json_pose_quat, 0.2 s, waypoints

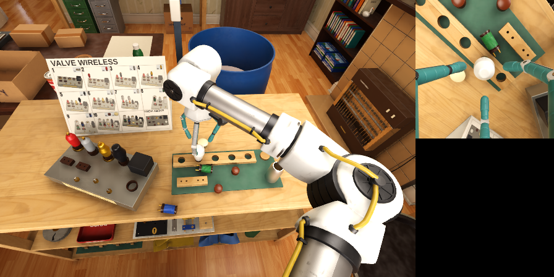R 529 -491 129, 0 1 -100, 17 99 1, 69, tips 0 -41 199, 35 20 199, -36 21 199. Base. Camera 185 -302 674, 50 -33 -80, -50 -87 4
{"arm": {"position": [0.529, -0.491, 0.129], "rotation": [0.001, 0.085, 0.996, 0.004], "gripper": 0.069, "thumb": [0.000, -0.041, 0.199], "index": [0.035, 0.020, 0.199], "middle": [-0.036, 0.021, 0.199]}, "base": [0.000, 0.000, 0.000]}

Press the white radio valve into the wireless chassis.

{"arm": {"position": [0.528, -0.492, 0.125], "rotation": [0.002, 0.085, 0.996, 0.001], "index": [0.035, 0.021, 0.199], "middle": [-0.037, 0.021, 0.199]}, "base": [0.000, 0.001, 0.000]}
